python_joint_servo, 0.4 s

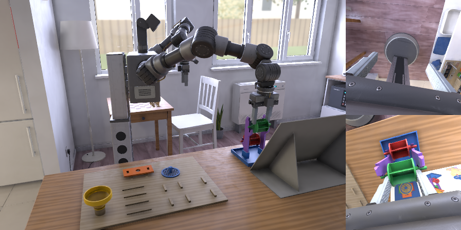R joints -50 135 14 63 -60 49 4, 525 -617 1031, -1 8 -100, 99 14 0, 55. L joints 130 7 -94 133 -61 29 -138, 312 45 1088, 0 0 -100, 0 -100 0, 110. Torso joints 718. Base. Camera 28 -1570 1384, 12 95 -30, 99 -13 -2
right.servo_j([-0.873, 2.358, 0.249, 1.103, -1.044, 0.847, 0.065])
right.gripper.move(0.055)
left.servo_j([2.269, 0.123, -1.642, 2.324, -1.072, 0.503, -2.406])
left.gripper.move(0.110)
torso.move(0.718)
base.move(0.000, 0.000, 0.000)

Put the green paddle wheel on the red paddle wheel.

right.servo_j([-0.870, 2.355, 0.251, 1.110, -1.043, 0.842, 0.068])
right.gripper.move(0.040)
left.servo_j([2.270, 0.123, -1.641, 2.325, -1.072, 0.502, -2.404])
